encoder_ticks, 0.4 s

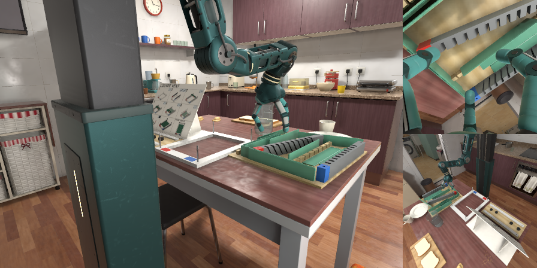R joints 9 12 89 25 -108 58, 469 -38 136, 24 -18 -95, 42 -87 27, 92, tips 0 -57 152, 45 26 152, -47 27 152. Torso joints 835. Base. Camera -252 -448 322, 64 73 -26, 75 -66 -2
2151,2181,3057,2332,819,2704,92,0,-57,152,45,26,152,-47,27,152,835,0,0,2048

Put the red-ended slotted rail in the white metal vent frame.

2184,2349,2831,2449,961,2978,63,0,-45,152,29,16,152,-31,18,152,835,0,0,2048
